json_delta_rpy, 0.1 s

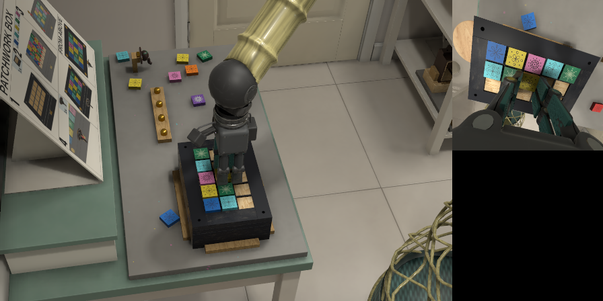R 706 153 919, 0 0 -100, 32 -95 0, 30. Camera 612 1012 1916, 8 -67 -74, -99 -15 3

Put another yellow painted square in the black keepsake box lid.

{"arm": {"grip": 0.40}}
